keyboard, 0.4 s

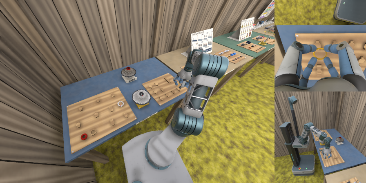R 378 596 584, 0 100 1, -96 0 27, 38, tips 0 -29 157, 28 0 157, 0 28 157, -29 0 156. Base. Camera 672, 0 76 65, 100 0 0

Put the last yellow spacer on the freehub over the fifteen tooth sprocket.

> a73 r39 s26 x14
